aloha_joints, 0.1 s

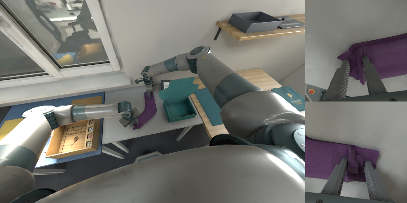R joints 79 18 -118 70 -90 57 -29, 671 -130 17, 0 0 -100, 99 -11 0, 38. L joints 60 24 -100 113 53 -78 123, 431 37 16, 4 -7 -100, 46 -88 8, 30. Torso joints 794. Base. Head -15 56. Camera 123 -18 747, 54 -15 -83, -26 -97 0
[1.044, 0.423, -1.749, 1.980, 0.917, -1.359, 2.139, 0.23, 1.387, 0.313, -2.058, 1.228, -1.566, 0.996, -0.503, 0.30, 0.794, 0.000, 0.000, 0.000, -0.264, 0.978]

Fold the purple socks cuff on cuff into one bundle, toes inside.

[1.040, 0.407, -1.747, 1.955, 0.918, -1.353, 2.132, 0.19, 1.383, 0.319, -2.067, 1.252, -1.581, 0.989, -0.479, 0.26, 0.793, 0.000, 0.000, 0.000, -0.265, 0.978]
